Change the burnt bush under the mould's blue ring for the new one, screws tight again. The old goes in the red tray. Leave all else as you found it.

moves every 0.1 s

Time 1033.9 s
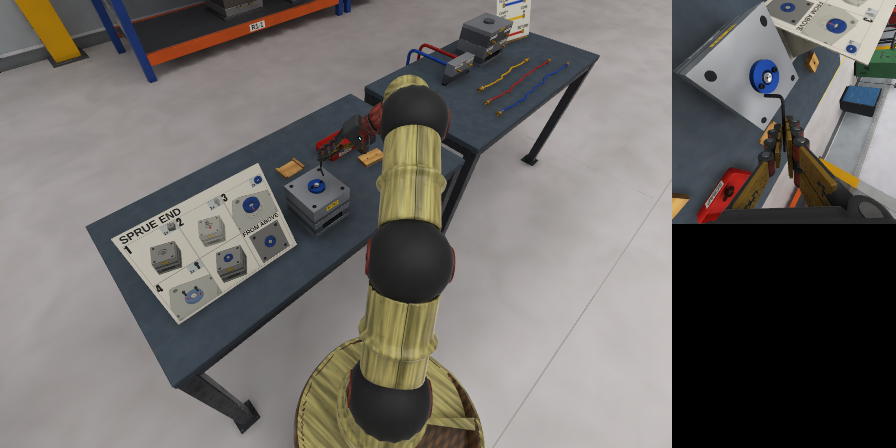C552 R490676458429570511430429492005e530577358

R493501505506490478500
R493501506506488477500
R493502506505487477500
R494502506505487477500
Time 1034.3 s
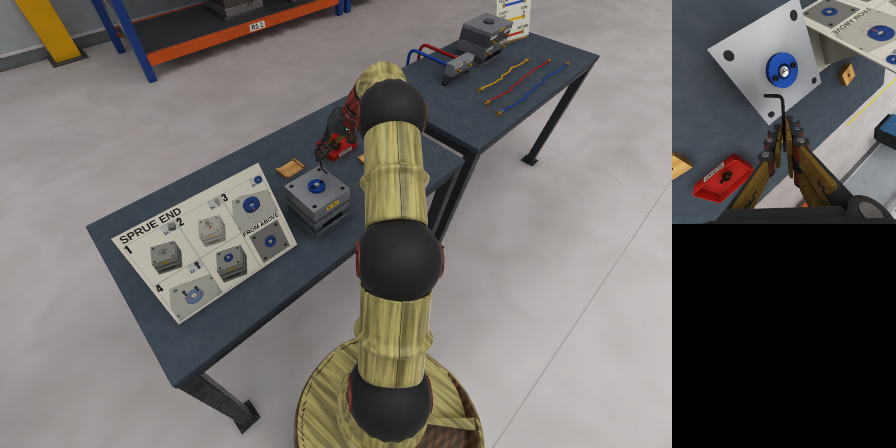C552 R488677460449586507415452477005e521575359

R494501506504487477500
R494500506503487478500
R493501505501486479500
R494501505500487481500
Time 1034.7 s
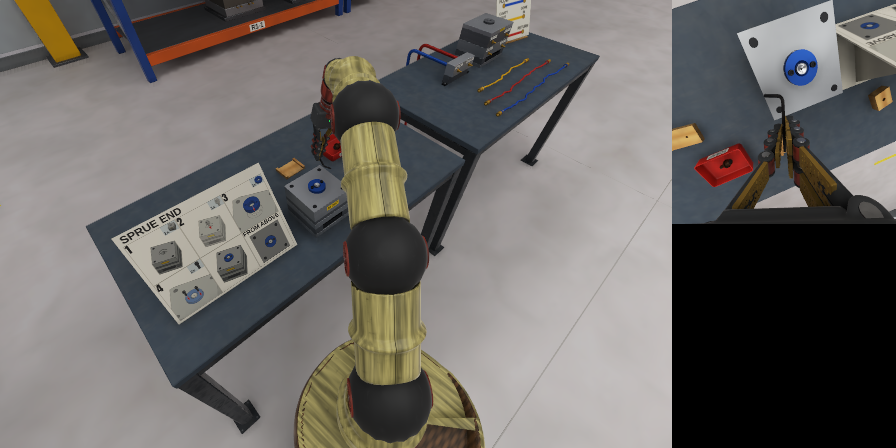C552 R485678464477597504411480458005e511576361

R494501504500488483500
R493500505500485486500
R491499507500480488500
R487499511500473492500
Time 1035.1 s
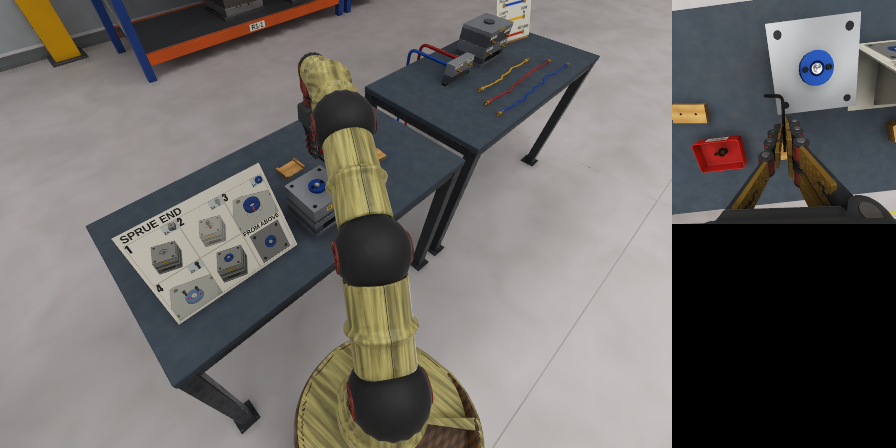C552 R482679467498600500423499436005e503583366

R482499516501466497500
R479499519501460499500
R478499520501457500500
R478500518501458500500
